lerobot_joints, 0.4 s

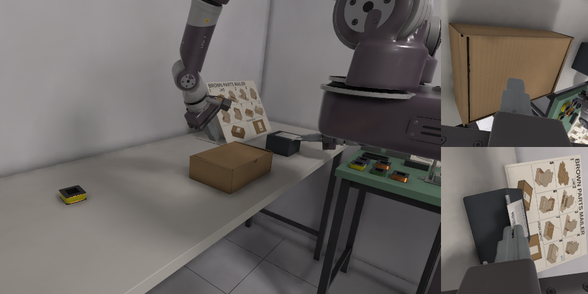R joints 72 72 49 50 -89 -78 -78, 380 -456 81, 94 26 -20, 21 -1 98, 1. L joints -7 58 10 89 65 39 -52, 491 10 145, 0 -57 -82, -1 -82 57, 0. Torso joints 829. Base. Camera -34 665 379, 57 -76 -30, -78 -62 7
{"right_j1.pos": 71.5, "right_j2.pos": 71.9, "right_j3.pos": 49.4, "right_j4.pos": 50.4, "right_j5.pos": -88.6, "right_j6.pos": -78.3, "right_j7.pos": -78.2, "right_grip.pos": 1, "left_j1.pos": -6.6, "left_j2.pos": 57.8, "left_j3.pos": 10.0, "left_j4.pos": 89.1, "left_j5.pos": 65.3, "left_j6.pos": 38.6, "left_j7.pos": -52.2, "left_grip.pos": 0, "t1.pos": 828.7, "forward.pos": 0.0, "left.pos": 0.0, "turn_left.pos": 0.0}

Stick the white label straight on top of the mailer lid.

{"right_j1.pos": 71.5, "right_j2.pos": 71.9, "right_j3.pos": 49.3, "right_j4.pos": 50.4, "right_j5.pos": -88.6, "right_j6.pos": -78.2, "right_j7.pos": -78.1, "right_grip.pos": 0, "left_j1.pos": -6.7, "left_j2.pos": 57.9, "left_j3.pos": 10.0, "left_j4.pos": 89.0, "left_j5.pos": 65.2, "left_j6.pos": 38.6, "left_j7.pos": -52.1, "left_grip.pos": 0, "t1.pos": 828.7, "forward.pos": 0.0, "left.pos": 0.0, "turn_left.pos": 0.0}
